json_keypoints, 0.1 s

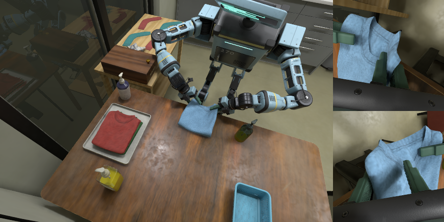R 514 -110 21, -6 66 -75, -8 74 67, 52. L 508 3 20, 8 -67 -74, -7 73 -68, 7. Base. Camera 1197 -29 871, -53 -22 -82, -43 90 4
{"right": {"points": [521.0, -189.9, 110.5, 516.4, -136.8, -2.8, 510.9, -83.6, 45.0]}, "left": {"points": [499.0, 83.6, 108.1, 507.1, 12.8, 10.6, 509.1, -7.3, 29.2]}, "base": [0.0, 0.0, 0.000]}

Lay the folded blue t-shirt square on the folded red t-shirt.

{"right": {"points": [521.1, -194.0, 116.4, 516.2, -139.2, 4.7, 511.1, -89.7, 49.1]}, "left": {"points": [499.0, 83.5, 107.4, 507.0, 11.8, 10.8, 508.8, -6.0, 27.2]}}
